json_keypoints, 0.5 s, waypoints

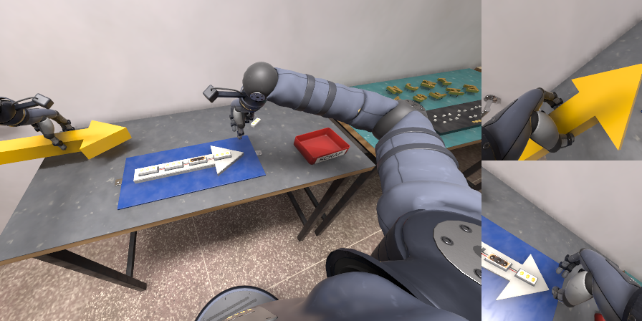R 541 -210 123, -4 6 -100, 98 -17 -5, 25, tips 15 27 124, 24 67 126, 6 66 125, -10 40 67, -21 39 60. L 757 302 100, 0 0 -100, -99 15 0, 49, tips 15 -14 124, 23 -78 125, 6 -78 125, -10 -42 56, -22 -42 51. Camera 122 -32 497, 61 -27 -75, -41 -91 0
{"right": {"points": [545.8, -217.4, 242.4, 518.8, -206.3, 123.9, 563.0, -213.9, 121.6], "thumb": [15.1, 26.8, 124.5], "index": [23.7, 67.2, 125.5], "middle": [5.9, 66.3, 125.4], "ring": [-9.8, 40.1, 66.6], "little": [-20.9, 38.8, 59.8]}, "left": {"points": [757.2, 301.3, 220.1, 722.8, 306.7, 100.1, 791.5, 296.6, 100.0], "thumb": [15.1, -13.5, 124.5], "index": [23.1, -78.0, 125.4], "middle": [6.0, -78.0, 125.1], "ring": [-10.4, -42.3, 56.0], "little": [-22.0, -41.8, 50.9]}}

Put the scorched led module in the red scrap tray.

{"right": {"points": [545.3, -190.6, 252.0, 523.2, -187.9, 132.0, 567.4, -194.2, 132.0], "thumb": [15.2, 27.0, 124.5], "index": [23.6, 66.7, 124.7], "middle": [5.9, 66.5, 125.5], "ring": [-9.9, 40.2, 66.7], "little": [-20.6, 38.8, 59.8]}, "left": {"points": [756.9, 301.2, 220.5, 729.6, 305.5, 100.5, 784.0, 297.4, 100.4], "thumb": [19.1, -57.2, 110.3], "index": [21.3, -55.2, 120.4], "middle": [5.1, -56.2, 118.0], "ring": [-10.6, -42.5, 55.7], "little": [-21.3, -41.0, 51.5]}}
